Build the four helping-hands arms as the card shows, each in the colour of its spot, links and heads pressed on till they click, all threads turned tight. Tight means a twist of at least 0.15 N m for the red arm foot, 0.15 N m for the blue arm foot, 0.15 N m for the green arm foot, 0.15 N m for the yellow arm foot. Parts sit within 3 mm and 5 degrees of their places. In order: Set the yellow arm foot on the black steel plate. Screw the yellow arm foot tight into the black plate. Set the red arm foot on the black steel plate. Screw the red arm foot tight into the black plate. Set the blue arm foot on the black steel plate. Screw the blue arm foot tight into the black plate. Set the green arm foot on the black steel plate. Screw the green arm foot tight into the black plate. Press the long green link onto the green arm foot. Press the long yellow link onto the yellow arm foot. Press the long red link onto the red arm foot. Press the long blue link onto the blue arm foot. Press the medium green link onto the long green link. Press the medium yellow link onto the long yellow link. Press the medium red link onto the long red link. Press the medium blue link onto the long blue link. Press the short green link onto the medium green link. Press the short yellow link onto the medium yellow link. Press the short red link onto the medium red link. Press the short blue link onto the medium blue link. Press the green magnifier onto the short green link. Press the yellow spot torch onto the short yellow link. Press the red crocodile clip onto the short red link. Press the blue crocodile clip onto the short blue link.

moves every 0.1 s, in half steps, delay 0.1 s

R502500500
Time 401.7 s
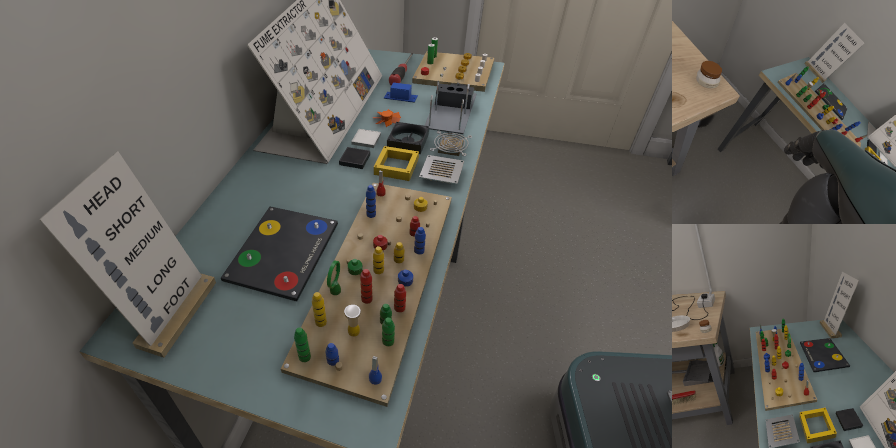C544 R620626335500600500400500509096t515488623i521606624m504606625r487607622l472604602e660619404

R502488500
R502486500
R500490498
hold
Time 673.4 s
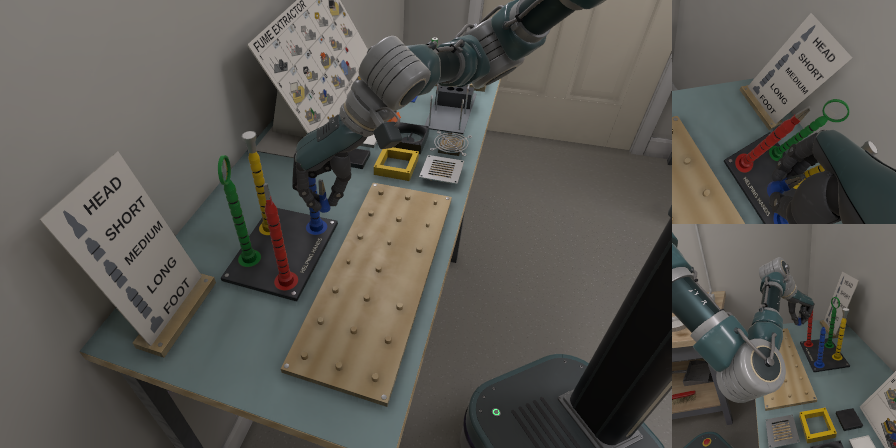C544 R488623395500600500400500496008t515537624i524561625m506559625r489543556l478542551e563597459

R474452595
R477468586502498500500
R481486570e517458544
R491496541
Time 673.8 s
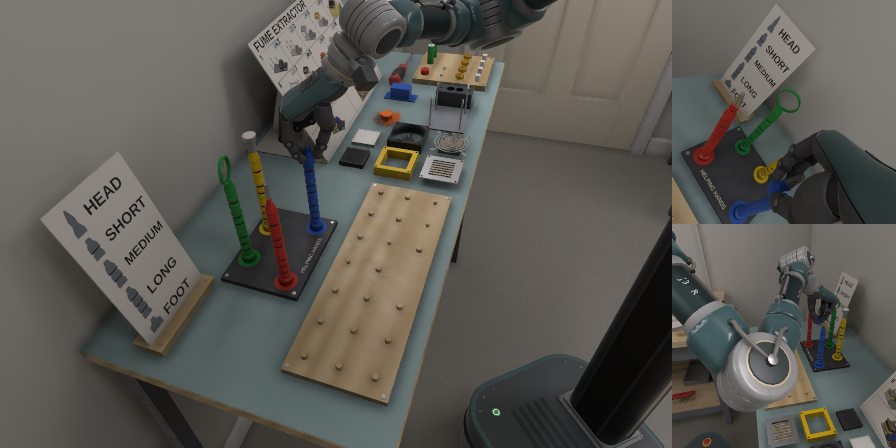C544 R483617413500600500400500495008t515537624i524561625m506559625r489543555l478542551e566588470

R498496516
R502498500
hold
Rt501520492i498489496m500489494r500501500
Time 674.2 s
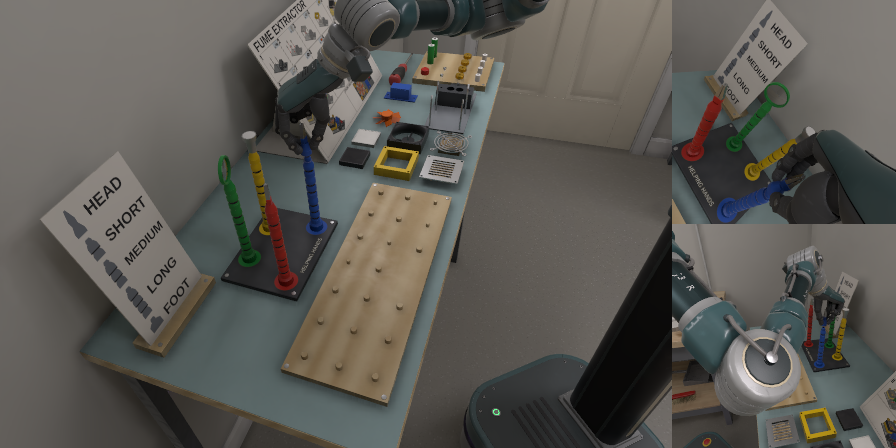C544 R482616415500600501400500495008t515537624i524561625m506559625r489543555l478542551e567586471

R502504500t502528487i497485494m500485492
R504512501t503529486
R504516499
R504518497i498485494m498484491
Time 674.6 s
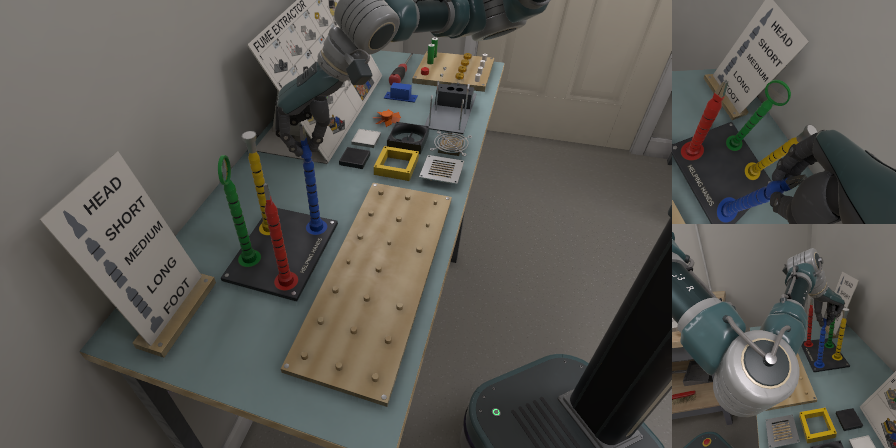C544 R482618415500600501400500495008t515538624i524561625m507560626r490543556l478542551e568587471

R504520499
R504524499
R504530499
R504538499
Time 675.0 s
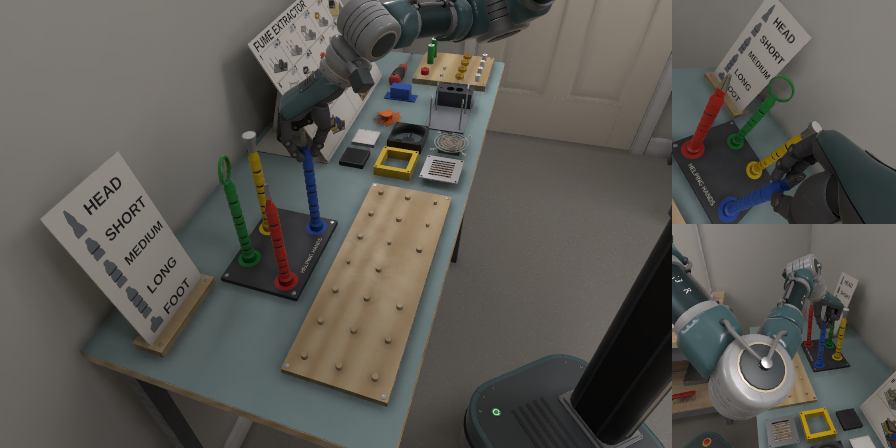C544 R482620415498600500400498495007t514538623i525560624m506560625r490543556l478542551e569588470

R504540499t505530486i496486495m499485493
R504534499
R502512498
R502490498
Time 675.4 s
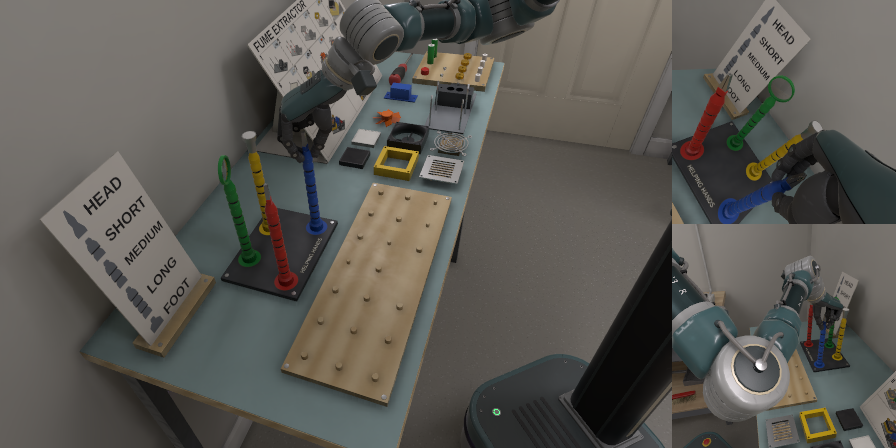C544 R482621415498600500400498495007t513538623i524560625m506560625r490543556l478542551e569588470

R502488498
R502488496
hold
hold
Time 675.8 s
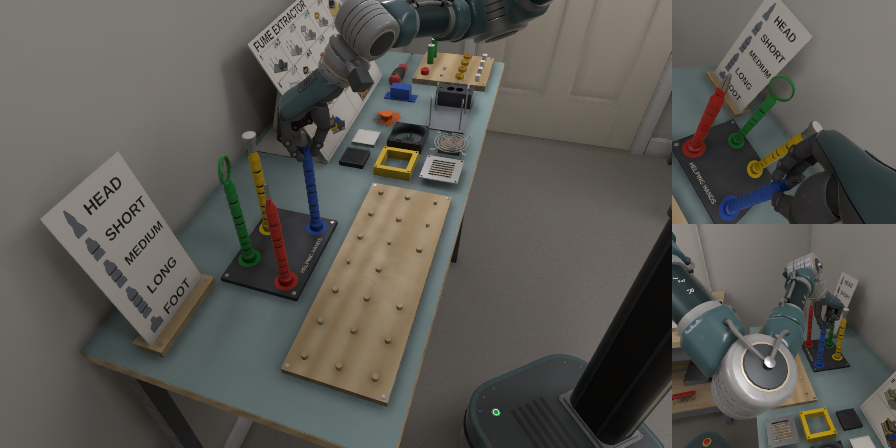C544 R482620415500600501400500495007t513538624i524561625m506560626r490543556l478542551e568588471

hold
hold
R502496498t504522490i498489496m500488494
R502500498t501508498i499496499m500496498
Rt500499500i500501500m500501500
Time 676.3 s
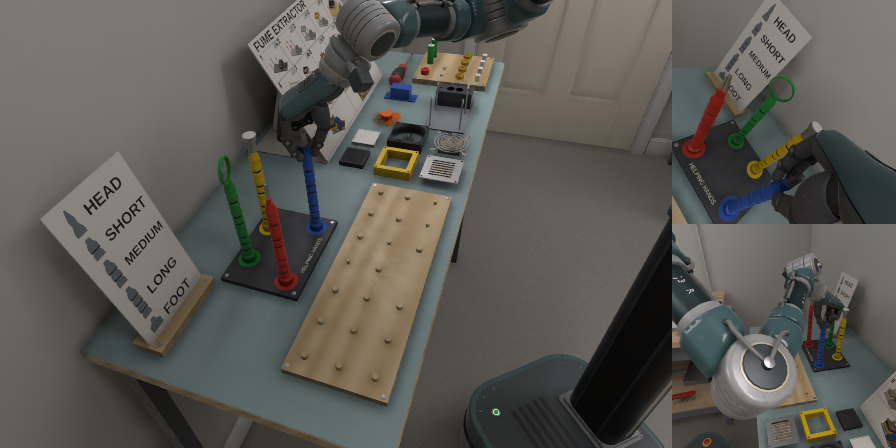C544 R482620415500600501400500495008t513538624i524561625m506560626r490543556l478542551e568588471

R502496498t500499500i500501500m500502500
R502474498t500499499i500502500m500502500
R502446498t500499500i500502500m500503500
R504418499t501494500i500505500m500505500r500499501l500499501
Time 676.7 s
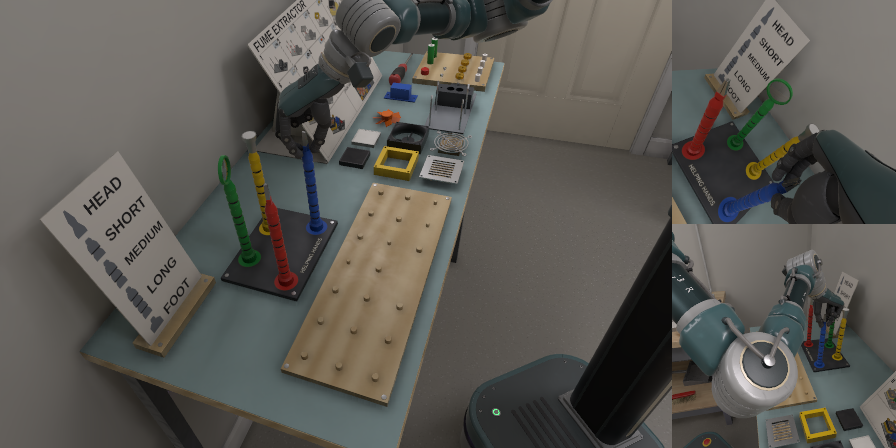C544 R482615415500600500400500495012t513536624i524563625m506563626r490543556l478542551e566586471

R508408501t501493501i500503500m500503500r500499502
R521408507500496500500t502494500i500501500r500498506l500499504
R543422513500490498500t501496500i500501500m500501499r500499504
R568456523500482498500t501492500i500506500m500506499r500499507l501499506
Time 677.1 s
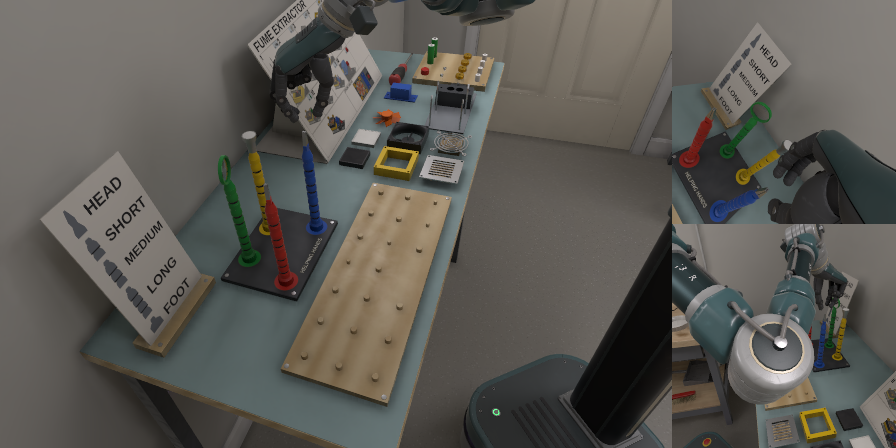C544 R486597417500600500400500492022t515529624i524566625m506566626r490541560l478540554e564579475

R587490529500476500500t500487500i500512500m500512500r500499505
R596512534500474500500t500483500i500516500m500516500r500499504l501499504
R594514536500474498500t500486500i500512500m500513500
R583514533500478498500i500507500m500507500r500500501
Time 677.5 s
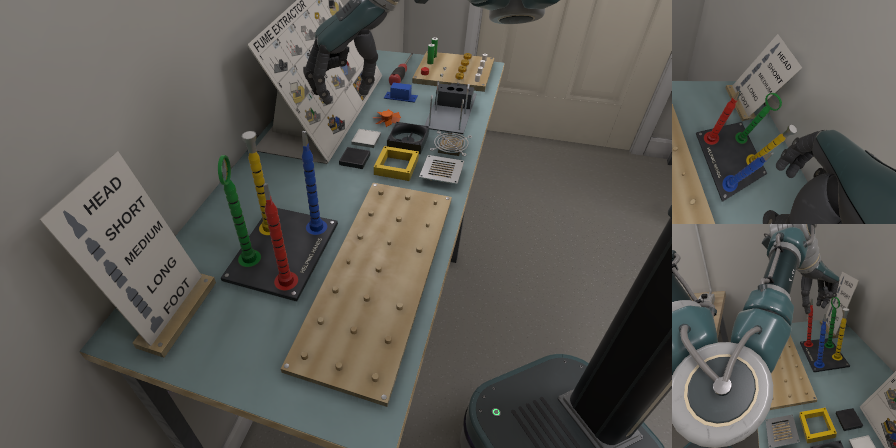C544 R504597424500600500403500475054t515513624i524582625m506582625r490540566l479539559e584585477

R567512527500482498500
R540508515500490500500
R516502504
hold
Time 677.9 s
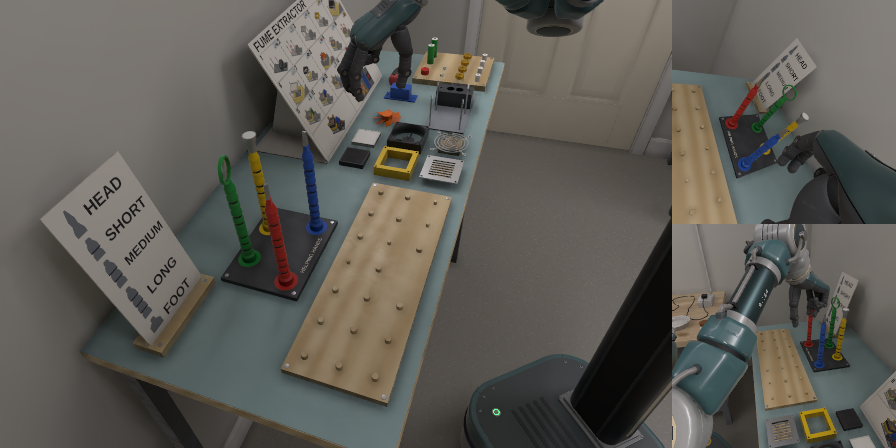C544 R513599428499600500406499467060t515509624i524584625m506584625r490540566l479539559e597589475

hold
hold
hold
hold
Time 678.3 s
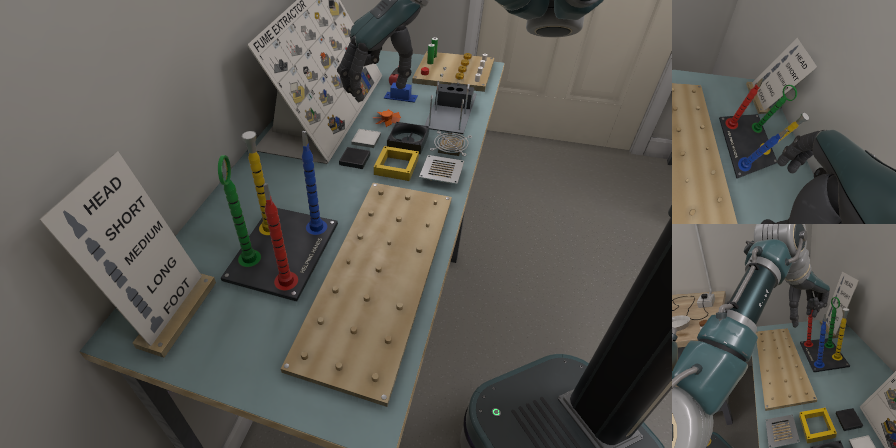C544 R513599428500600500406500467060t515509624i524584625m506584625r490540566l479539559e596589475

hold
hold
hold
hold
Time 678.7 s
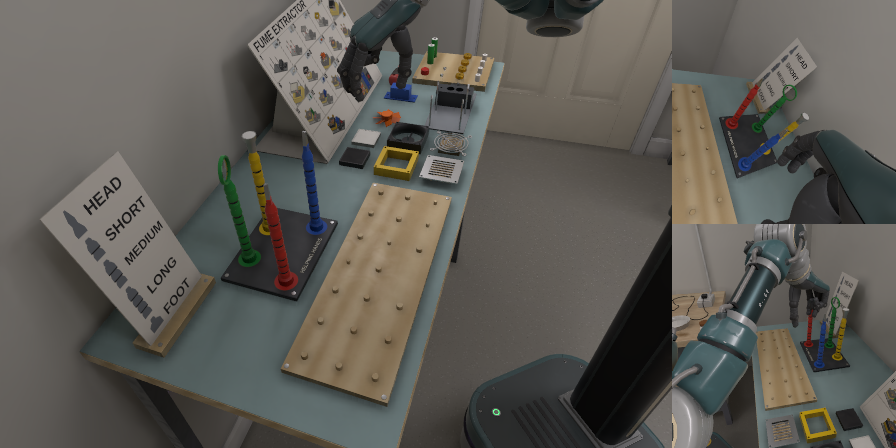C544 R513599428500600500406500467060t515509624i524584625m506584625r490540566l479539559e596589475

hold
hold
hold
hold
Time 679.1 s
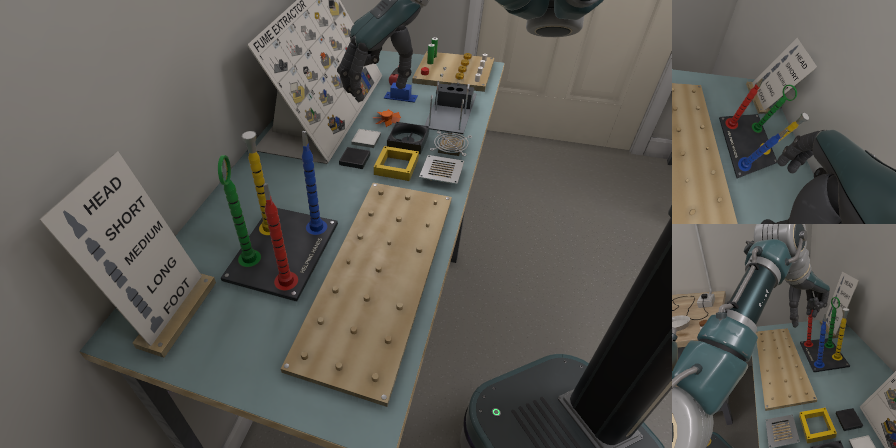C544 R513599428500600500406500467060t515509624i524584625m506584625r490540566l479539559e596589475

done
